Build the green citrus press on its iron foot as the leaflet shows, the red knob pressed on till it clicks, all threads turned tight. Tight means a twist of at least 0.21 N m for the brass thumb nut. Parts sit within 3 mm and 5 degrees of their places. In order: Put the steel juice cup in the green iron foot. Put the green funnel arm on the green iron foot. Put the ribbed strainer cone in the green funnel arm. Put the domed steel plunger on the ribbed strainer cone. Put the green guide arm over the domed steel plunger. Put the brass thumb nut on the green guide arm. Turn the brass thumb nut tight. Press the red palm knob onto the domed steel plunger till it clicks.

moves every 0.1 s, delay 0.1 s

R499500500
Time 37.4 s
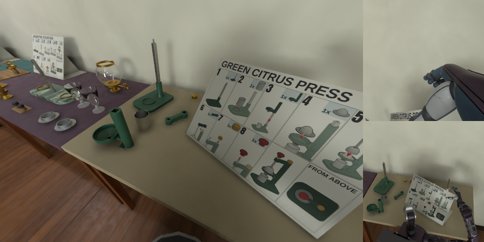C541 R589515282430507571565466568081t513490603i518589604m503590605r489590602l476588586e612575196 E537541

E491500
E467501
E434503
E401505
E378506
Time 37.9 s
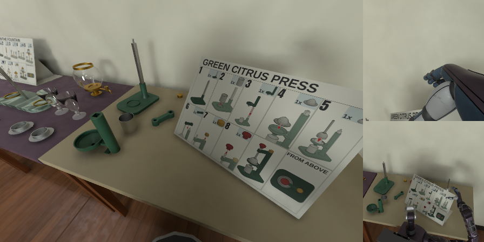C541 R579515295419507558553466578081t513490603i518589604m503590605r489590602l476588586e616575214 E527541

E369506
R498499500 E375506
E396505
E429503
hold
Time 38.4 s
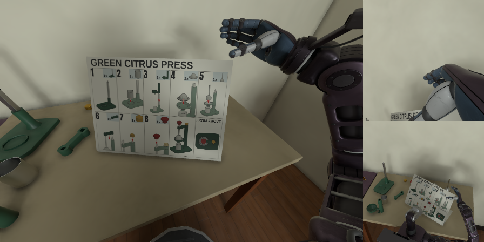C543 R524514327400507499496466594081t513490603i518589604m503590605r489590602l476588586e601574285 E491543

hold
hold
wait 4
R499499500
R499496500e500497499
R499492499e502492498
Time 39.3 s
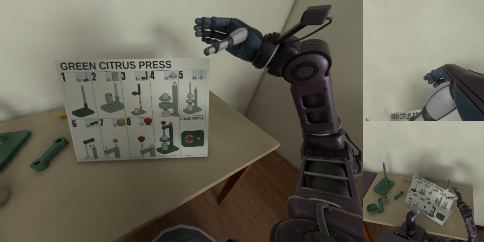C543 R515514329401507490488466593081t513490603i518589604m503590605r489590602l476588586e596574294 E486543

R499488499e501488499
R499484499e500485500
R499480499e500481500
R498476499e500478501
R498474499e499477502
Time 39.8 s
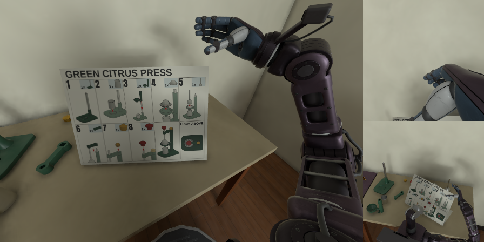C543 R515513329401507490488466593081t513490603i518589604m503590605r489590602l476588586e596573294 E486543

R499474500e499476501
R499476499e500477499
R499476499e501477499
R499478499e501478499
R499479500e501479499
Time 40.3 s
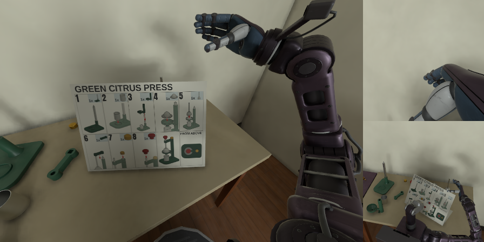C543 R515512329401507490488466593081t513490603i518589604m503590605r489590602l476588586e596573294 E486543

R499479500e500480500
R498479499e500480500
R498480499e500480499
R499478499e501479499
R499478499e500479499
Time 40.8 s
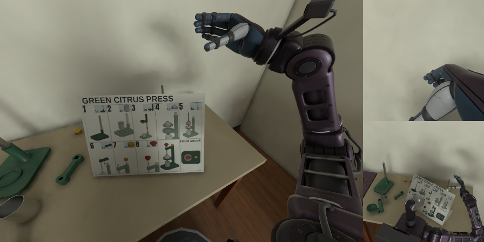C543 R515512329401507490488466593081t513490603i518589604m503590605r489590602l476588586e596572294 E486543

R499479499e501479499
R499479499e500480499
R499477499e500478500
R498477499e500478500
R498478499e501478499
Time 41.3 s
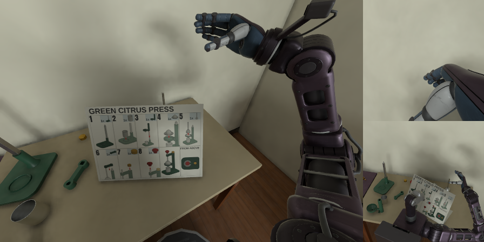C543 R515512329401507490488466593081t513490603i518589604m503590605r489590602l476588586e595573295 E486543

R499480499e501480498
R499478500e501479499
R499478499e500479499
R498477499e501478499
R498477499e501478499
